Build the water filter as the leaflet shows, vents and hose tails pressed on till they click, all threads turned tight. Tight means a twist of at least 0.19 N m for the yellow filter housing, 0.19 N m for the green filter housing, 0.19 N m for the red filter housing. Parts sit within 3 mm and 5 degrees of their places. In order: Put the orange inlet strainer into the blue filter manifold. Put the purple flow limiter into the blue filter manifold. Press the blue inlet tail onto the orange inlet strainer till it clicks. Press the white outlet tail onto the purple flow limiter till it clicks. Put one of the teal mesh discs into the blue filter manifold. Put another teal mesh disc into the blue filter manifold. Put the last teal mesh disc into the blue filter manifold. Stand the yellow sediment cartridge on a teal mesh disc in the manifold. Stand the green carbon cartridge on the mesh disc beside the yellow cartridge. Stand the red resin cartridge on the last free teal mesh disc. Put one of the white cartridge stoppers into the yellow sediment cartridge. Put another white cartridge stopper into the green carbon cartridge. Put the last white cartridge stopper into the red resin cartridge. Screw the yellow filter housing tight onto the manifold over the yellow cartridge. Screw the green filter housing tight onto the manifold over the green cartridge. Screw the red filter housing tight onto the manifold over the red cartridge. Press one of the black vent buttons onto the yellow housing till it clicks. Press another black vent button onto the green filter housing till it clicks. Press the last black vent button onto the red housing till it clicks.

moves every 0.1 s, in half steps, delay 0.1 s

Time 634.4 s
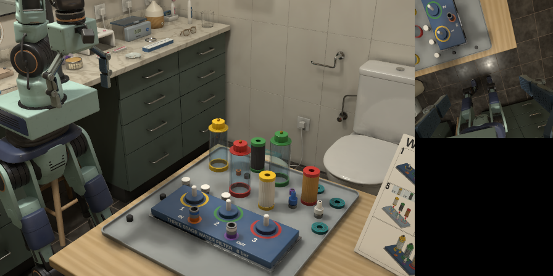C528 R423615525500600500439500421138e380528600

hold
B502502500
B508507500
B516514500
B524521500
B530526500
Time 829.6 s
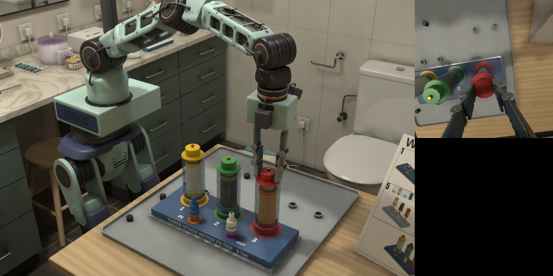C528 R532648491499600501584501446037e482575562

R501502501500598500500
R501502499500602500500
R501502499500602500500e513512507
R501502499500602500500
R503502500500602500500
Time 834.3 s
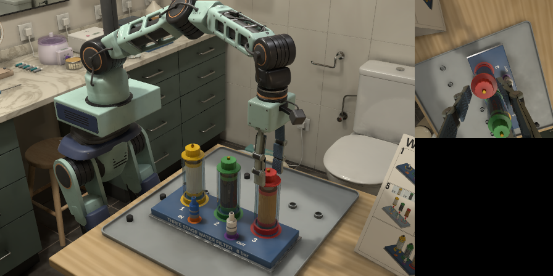C528 R532649491500600501440501420057e486578565

R500500500500398500500e496496496
R500500500500398500500
R500500500500400500500
R500500500500398500500
R500500500500398500500
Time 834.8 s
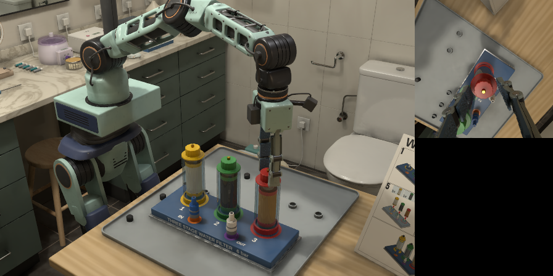C528 R532649491500600501530501405057e484576564

R500500500500398500500
R500500500500406500472e494496500
R500502500500442500500
R501504501500486500500
R500502500500540500500
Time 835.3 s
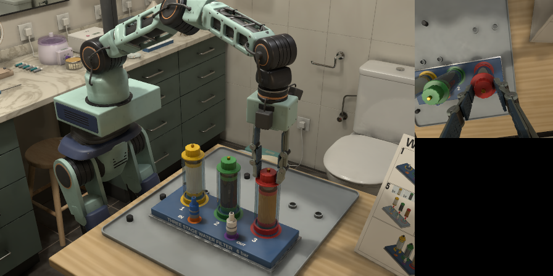C528 R532649492499600501587501450039e482575562

R501502499499580499500
R500502500499598499500
R501502499500602500500
R501502499500602500500e513510510
R500502500500602500500
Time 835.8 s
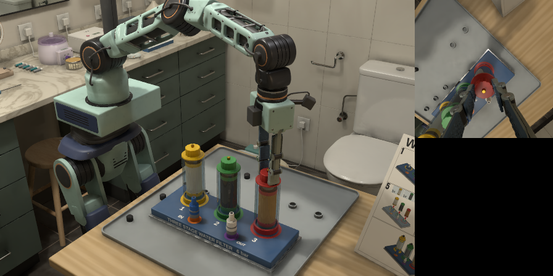C528 R532649492500600501518501402036e484576564

R501502499500602500500
R501502499500602500500
R501502499500602500500
R501502499500602500500
R501502499500602500500e511514506
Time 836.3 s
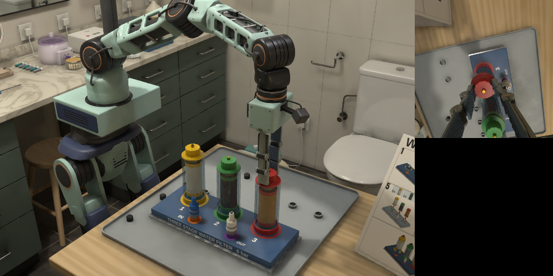C528 R532649492500600501437501422036e486577565

R501502499501602501500
R501502499501600501500
R501502499500602500500
R501502499499602501500
R501502499499602501500
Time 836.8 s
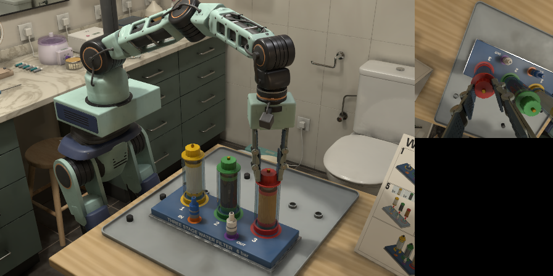C528 R532649492500600501401500516036e488580567

R501502499499600501500e511512506
R501502499499602501500
R501502499500602500500
R501502499501602501500
R501502499501602501500e506516500
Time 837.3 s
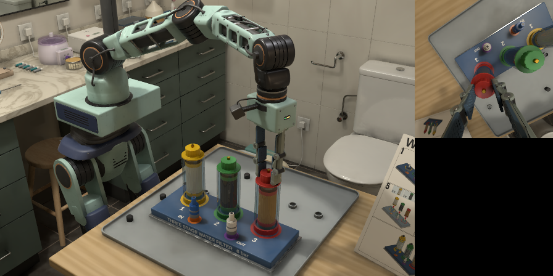C528 R532649492500600500455500589036e490582568

R501502499501602501500
R501502499501600501500
R501502499500594500500
R501502499500560500500
hold
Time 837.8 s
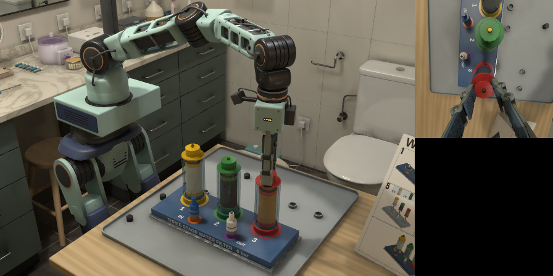C528 R532649492499600500532500595036e491584568

hold
R501502499500500500500
hold
R501502499500500500520
R501500499
R500498500500492500500
R499498501500454500500e501500501
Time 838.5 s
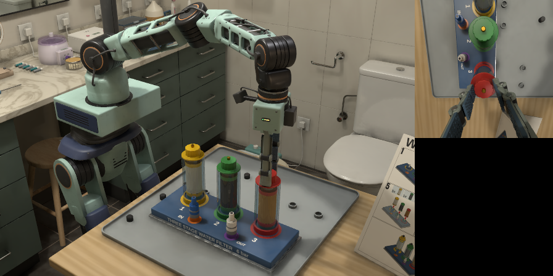C528 R532649491499600500537500593046e491585568

R500498500500416500500
R500500500500398500500
R500500500501394499500
R500500500500394500500
R499500499500394500500e497496497
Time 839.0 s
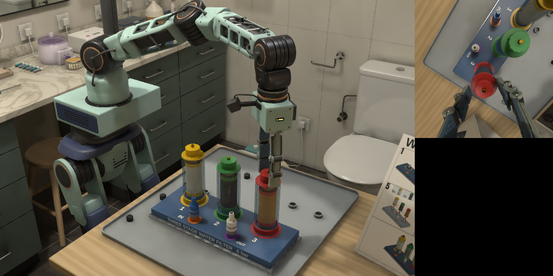C528 R532649492500600501466499594057e490583568

R500500500500394500500
R500500500500394500500
R500498500500392500500
R500498500500394500500
R500500500500394500500e496496498
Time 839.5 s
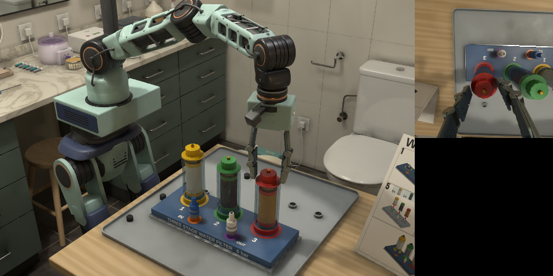C528 R532649491500600501401500513057e488580567

R499500499500392500500
R500500500500394500500
R500500500500396500500
R501500501500394500500
R500500500500394500500
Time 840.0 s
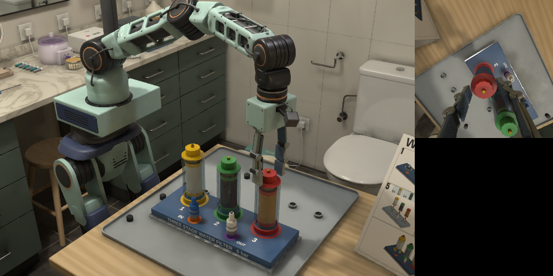C528 R532649491500600501428500431057e486578566

R499500499500394500500e494494497
R500500500500394500500
R501502501500396500500
R500500500500394500500
R497500500500392500500
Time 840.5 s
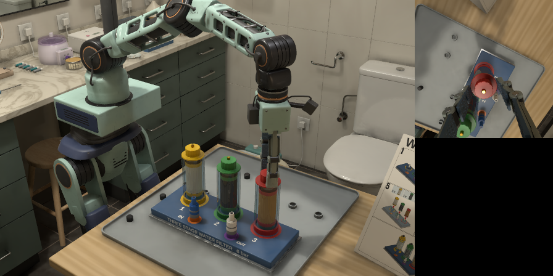C528 R532649492500600501518501402057e484576564

R500498500500396500500e494496497
R501500501500394500500
R500502500500402500472
R499502499500438500500
R500502500500484500500
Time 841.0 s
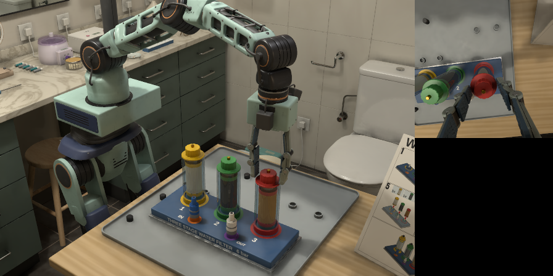C528 R532649491499600501594501465051e482575562

R501502501500540500500
R501500501500582500500
R501500501500600500500e513508510
R501502501500602500500
R503502500500600500500
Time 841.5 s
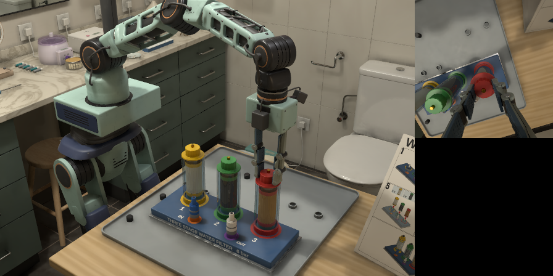C528 R532649491499600501569501427036e483575563

R503502500500600500500
R503502500500602500500
R503502500500604500500e511510509
R503502500500600500500
R503502500500602500500
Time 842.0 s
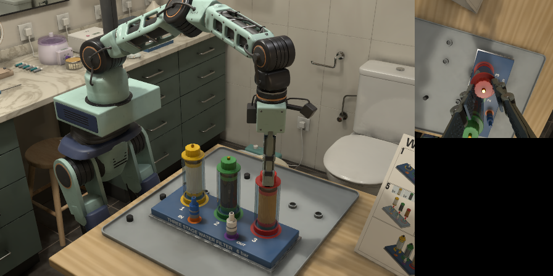C528 R532650492500600501481501402036e485577565

R501502499500602500500
R501502499500602500500
R503502497500602500500e510514504
R503502497500602500500
R501502499500602500500
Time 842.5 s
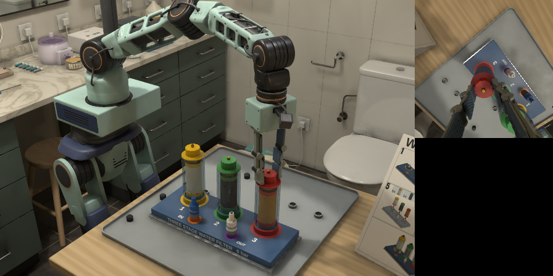C528 R532650492500600501409500458036e487579567

R501502499500600500500
R500502497500602500500
R500502497500602500500e510516502
R500502497500602500500
R500502497500602500500
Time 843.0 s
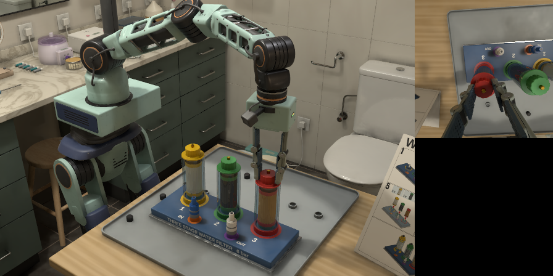C528 R532650492500600501413500550036e489582568

R500502497501600501500
R500502497501600501500
R499502499501602501500
R499502499501596501500e506514500
R499502499501560501500
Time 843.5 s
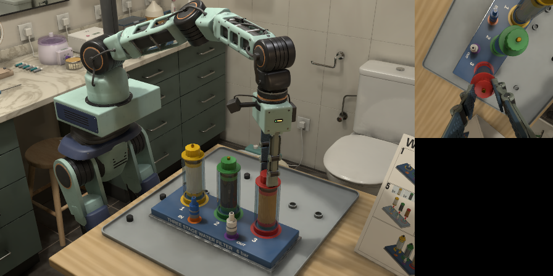C528 R532650492500600500490500599037e490584568

R497502500500530500500
hold
hold
R500502500500502500517
hold
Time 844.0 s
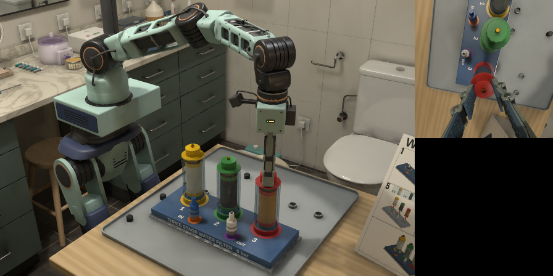C528 R532650492500600501516499599036e491585568

hold
R500500500
hold
hold
R500478500
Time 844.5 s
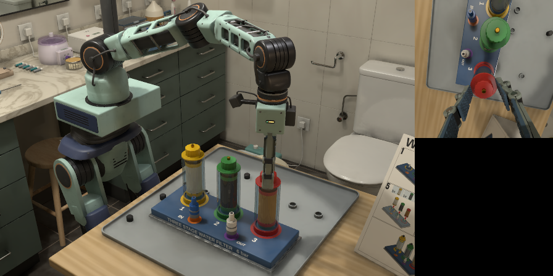C528 R532650491500600501517499599053e491585568

R497454500500498500500
R484432504500488500500
R469426508500474500479
R445446514500452500500
R419478519500430500500e496442556
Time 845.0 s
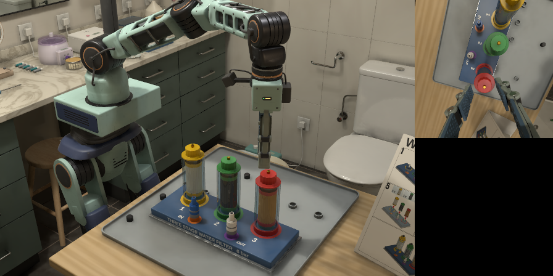C528 R527636492500600500502500600046e488578569

R409508523500420500500e496446559
R406526523500418503500
R408540522500418503500
R409548521500420503500
R410552522500422503500
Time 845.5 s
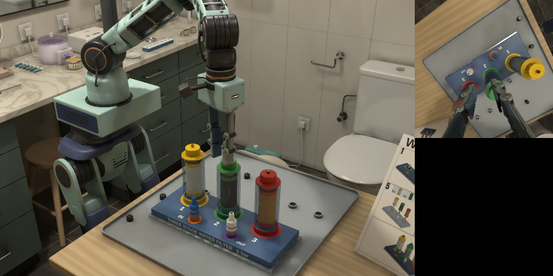C528 R503641498500600500434500575032e485563582

R415552521500424503500e474466511
R416554519501424501500e473470504
R416556519500424500500e469470496
R415558521500424500500
R417556521500426503500
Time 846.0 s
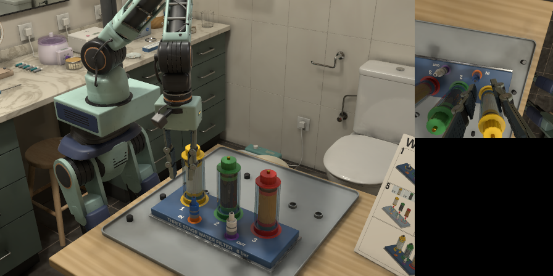C528 R480656504501600500401501514032e477553585

R417558521500428503500
R419558519500428500500
R416560519500426500500
R420560518499428501500
R430556517499438501500e470500465
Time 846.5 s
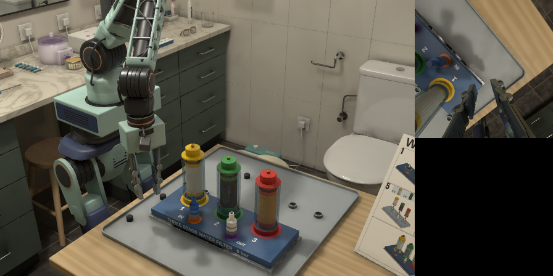C528 R457672509500600501414501448032e465547577

R445548514501450501500
R460540510501464501500
R474530505500476500500
R487518504
R496510501499496501500
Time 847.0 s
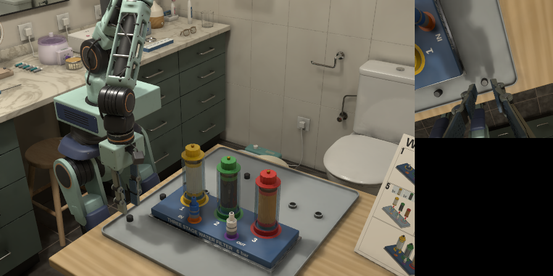C528 R445683512500600501438501421032e458548569

hold
R500500500
hold
hold
R501512499
R501526499501500499500
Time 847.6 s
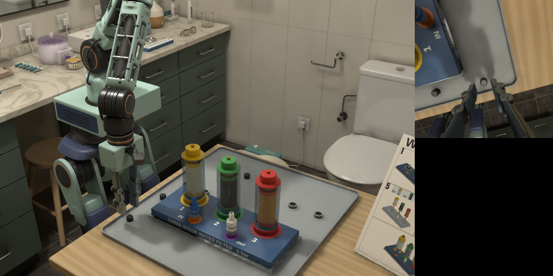C528 R445684512500600500439500421032e458548568

R499532499
R500528500
R501522501
R500516500
R499510499
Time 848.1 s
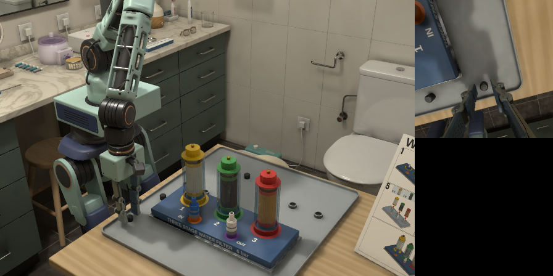C528 R446691512500600501439501421032e459552563

hold
hold
R500500500500500500481
hold
hold
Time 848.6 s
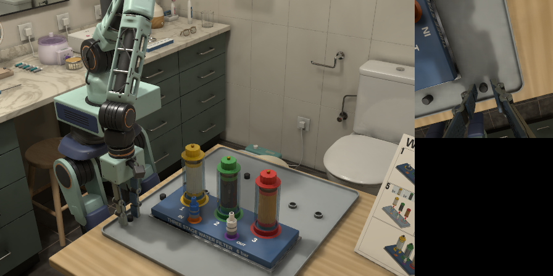C528 R445692512500600501439501421024e459552562

hold
hold
hold
R501480501500500500493
R501456501
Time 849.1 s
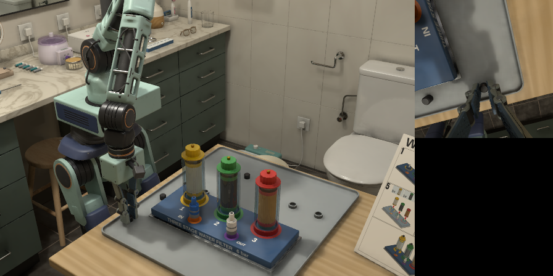C528 R445691512500600501439501421016e459551563

R503434503500500500493
R504418502
R511408503e492462561
R518404505
R528408506
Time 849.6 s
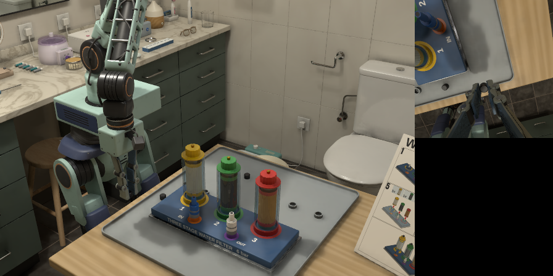C528 R447671512501600500439501421016e456543575

R537410509
R548416512
R558424517
R570434519
R579446522e503492535
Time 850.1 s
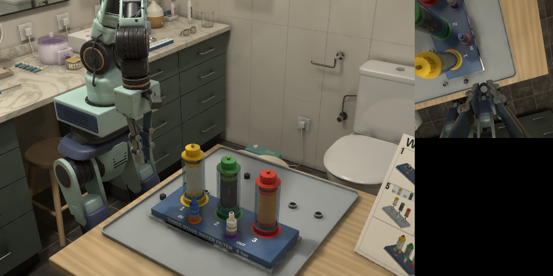C528 R459648516500600500439500421016e450535590

R587454525e512498530
R587462525
R579468522
R567478518
R552488514
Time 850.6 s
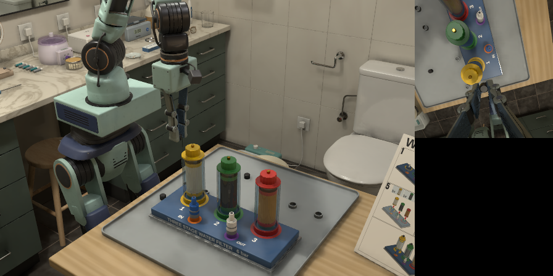C528 R481637522499600500439500421016e452534597

R537498509
R518504505
R507506502
hold
hold
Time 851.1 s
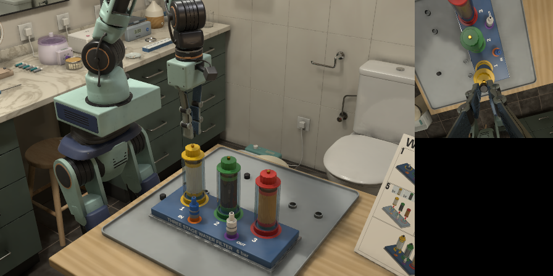C528 R488637524500600501439500421016e455535598

hold
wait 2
R500512500
R499522501499500499500
R500526500
R500520500
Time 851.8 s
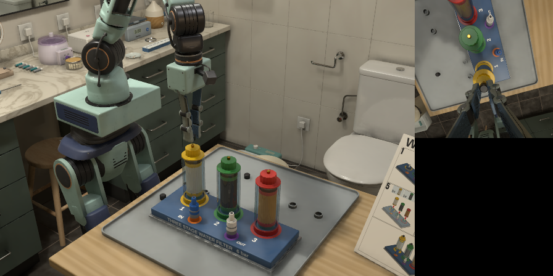C528 R487640524500600500439501421016e455535598

R500516500
R500516500
R500518500
R500522500
R500524500
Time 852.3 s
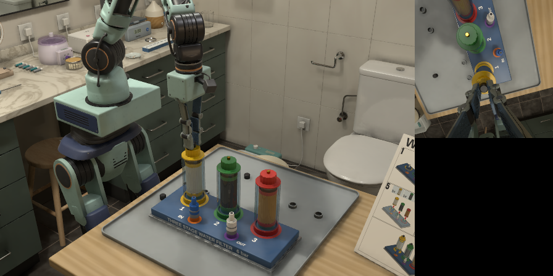C528 R487645524501600500439500421016e457536597

R500532500
R500532500
hold
hold
R500520500
R500510500
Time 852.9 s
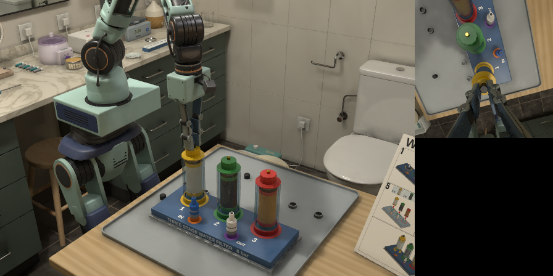C528 R488645524501600500439500421016e458536597

R500504500
R500498500
R500496500
R500494500
hold
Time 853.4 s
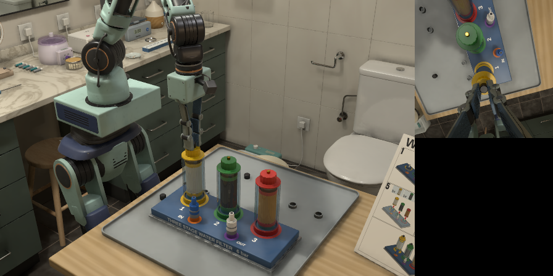C528 R488645524500600500439500421016e457536597

hold
R500494500500500500514
hold
hold
hold
hold
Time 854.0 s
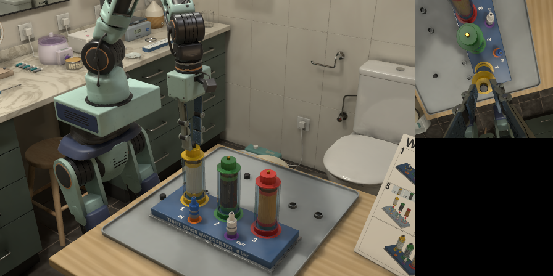C528 R488644524500600500439500421030e457536597

hold
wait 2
R499480501e498498507
R494462503
R473466515
R446484527501500501503
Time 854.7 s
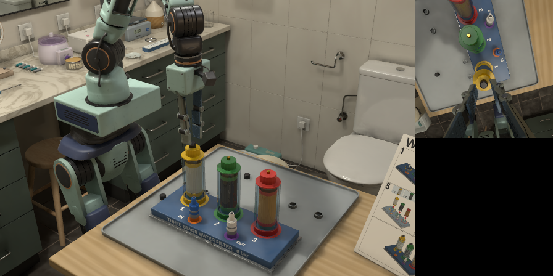C528 R487639524501600500439500421030e456535598

R431510538
R428534538
R441560531
R456578523
R471588516
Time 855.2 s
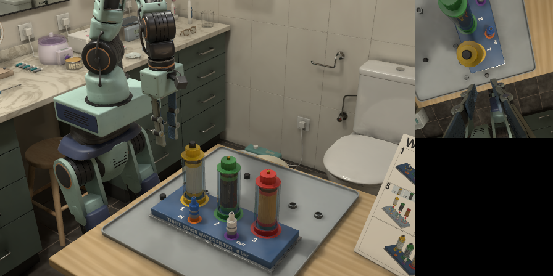C528 R470648533500600500439501421033e442530602

R480592511
R486594505e563528467
R490594504
R494584503
R496568501
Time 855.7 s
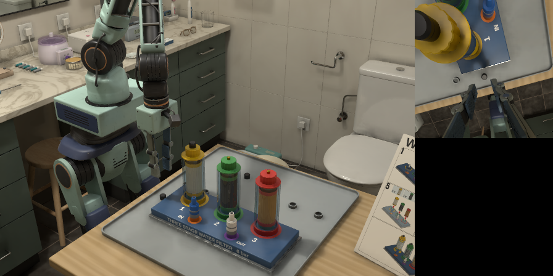C528 R465673536500600501439501421033e456536594

R497552503
R500536500
R501518499
R500508500
hold
